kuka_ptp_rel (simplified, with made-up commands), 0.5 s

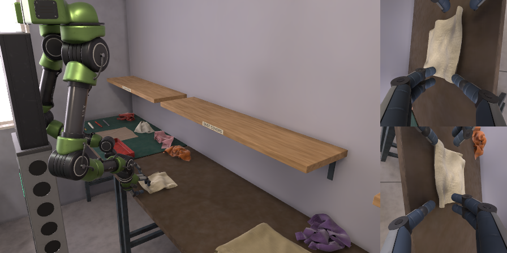R joints -36 -29 101 5 -59 23, 335 -64 823, 74 26 -62, 65 0 76, 31, tips 0 -25 146, 12 23 146, -12 23 146. L joints -29 -28 99 8 -56 13, 356 72 824, 75 -29 -59, -62 -1 -79, 30, tips 0 24 145, 12 -23 147, -12 -22 146. Torso joints 762. Base. Camera -201 -1285 1607, 52 79 -33, 83 -55 0

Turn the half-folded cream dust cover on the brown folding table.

R: PTP_REL {A1 9.42, A2 -2.92, A3 6.04, A4 7.01, A5 -7.35, A6 -13.68}
R: GRIP(31.1)
L: PTP_REL {A1 6.66, A2 -3.58, A3 7.09, A4 5.43, A5 -9.40, A6 -8.33}
L: GRIP(29.9)
